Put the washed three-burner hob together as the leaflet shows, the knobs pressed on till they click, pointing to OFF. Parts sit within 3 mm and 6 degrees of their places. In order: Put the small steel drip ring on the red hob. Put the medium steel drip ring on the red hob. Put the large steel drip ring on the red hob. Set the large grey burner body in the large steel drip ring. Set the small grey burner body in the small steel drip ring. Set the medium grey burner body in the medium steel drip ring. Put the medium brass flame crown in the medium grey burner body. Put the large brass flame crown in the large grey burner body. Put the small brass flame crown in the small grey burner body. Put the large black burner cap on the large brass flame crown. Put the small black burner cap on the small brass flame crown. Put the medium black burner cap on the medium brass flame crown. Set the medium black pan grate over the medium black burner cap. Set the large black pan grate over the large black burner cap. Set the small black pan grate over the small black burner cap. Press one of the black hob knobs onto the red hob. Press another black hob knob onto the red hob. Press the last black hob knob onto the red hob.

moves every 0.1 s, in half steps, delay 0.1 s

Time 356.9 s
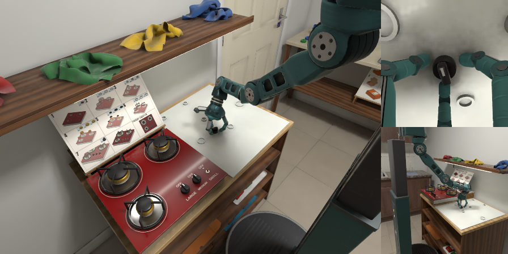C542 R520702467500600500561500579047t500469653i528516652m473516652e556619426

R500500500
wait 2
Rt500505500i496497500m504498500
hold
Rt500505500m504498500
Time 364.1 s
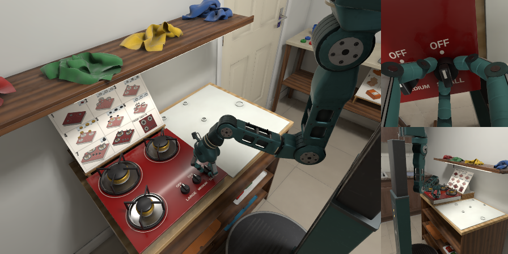C542 R506687391500600500600500499027t500480651i520511651m481511651e586640373

hold
hold
R502494499t500515493i480489490m519489490
R502496499t500500499i499500500m501500500
Rt500499500i501500500m499500500
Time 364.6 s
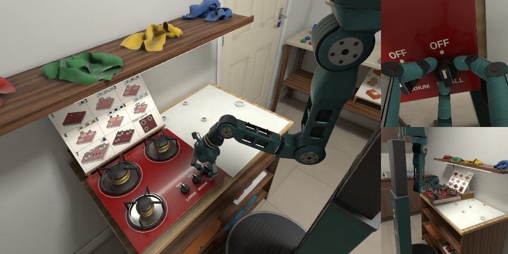C542 R506687391500600500600500499028t500479651i520512651m480511651e586640373

Rt500499500i501501500m499501500
Rt500499499i501501499m499501499
Rt500499499i501501499m498501499
Rt500497500i502501500m497502500
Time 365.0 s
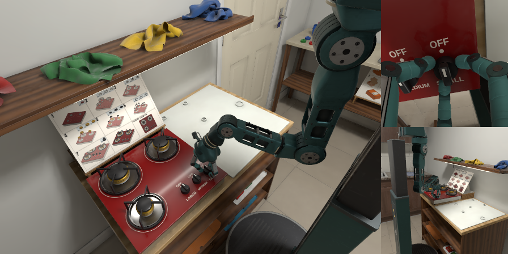C542 R506686391500600500600500499034t500476651i523513651m478513651e586640373

Rt500498500i502501500m498501500
R500498500t500497500
R500488500t500497501m498501501
R502474499t500497501i502501501
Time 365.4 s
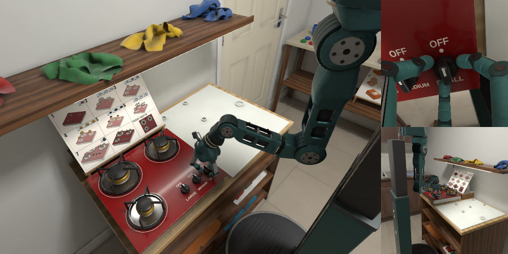C542 R506685391500600500600500499040t500472651i525514651m476514651e586640373

R502458499t500497501m498501501
R500444500500498500500m498501501
R496428501
R494416502
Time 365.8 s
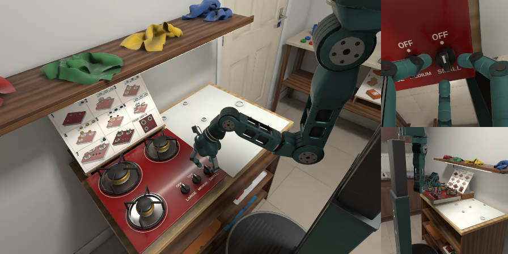C542 R506672391499600500600501500043t500470652i526515652m474515652e583640374

R496410501502498499500
R497410500
R500420500502498499500
R506436501502498499500
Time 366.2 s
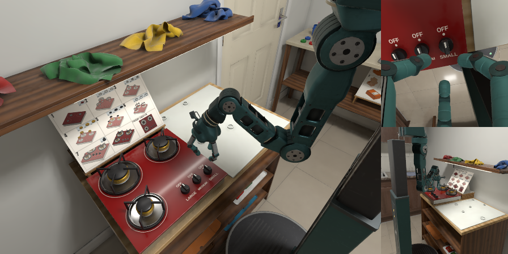C542 R505656391499600502600500501044t500470652i526515652m474515652e573639377

R509472498
R507506496499502498500
R504516499
hold
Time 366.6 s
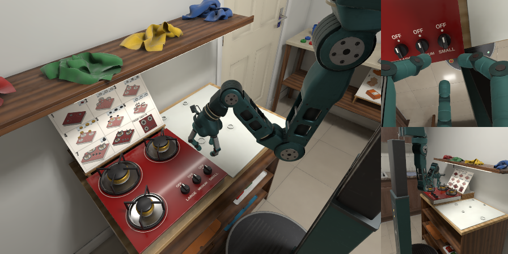C542 R507654391500600501600500500044t500470652i526515652m474515652e572639377

hold
hold
hold
hold
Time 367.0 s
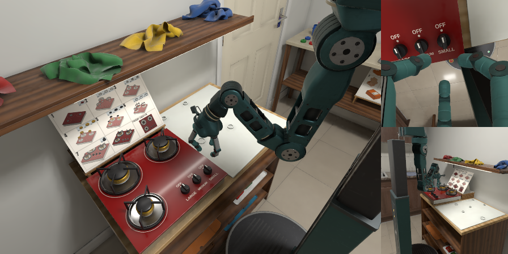C542 R507654391500600501600500500044t500470652i526515652m474515652e573639377

hold
hold
hold
hold
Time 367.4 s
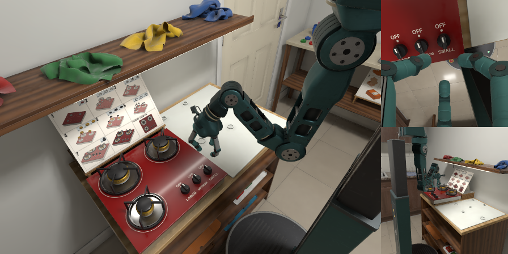C542 R507654391500600501600500500044t500470652i526515652m474515652e573639377

done
